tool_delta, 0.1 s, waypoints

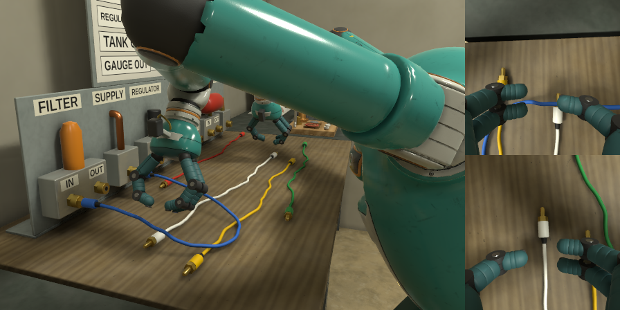R 119 263 1140, 17 92 36, 90 0 -43, 30, tips 0 -24 130, 12 23 131, -12 23 130. L -114 246 568, -19 87 -44, -91 1 42, 30, tips 0 24 130, 12 -23 131, -12 -23 131. Base. Camera 325, 0 26 97, 100 -1 0

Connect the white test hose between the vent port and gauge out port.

R507501523501488499501t500500500i500500500m500501500 L500500500500500500501t500501500i500500500m500500500 B500500500
